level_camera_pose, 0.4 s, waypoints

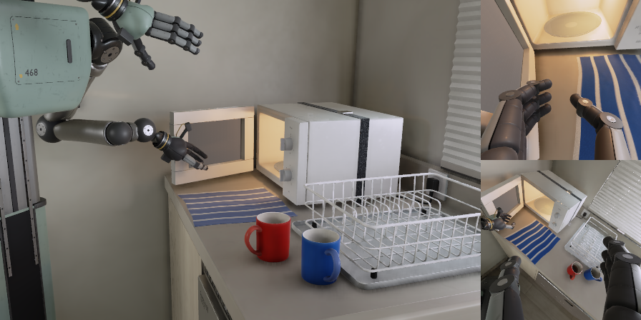R -156 3 1047, 63 57 53, 77 -35 -53, 126, tips 0 -75 145, 23 74 147, 0 74 147, -23 74 147. L -130 370 1494, 73 56 40, 36 20 -91, 29, tips 0 24 145, 23 -23 147, 0 -23 147, -23 -22 147. Camera 466, 0 23 97, 100 -1 0
R461501512563557553577465447126t500500500i500500500m500500500r500500500 L467592623573556540536520409029t500500500i500500500m500500500r500500500

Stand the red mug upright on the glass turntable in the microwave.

L463595630569560542534525409029i500499500m500499500r500499500
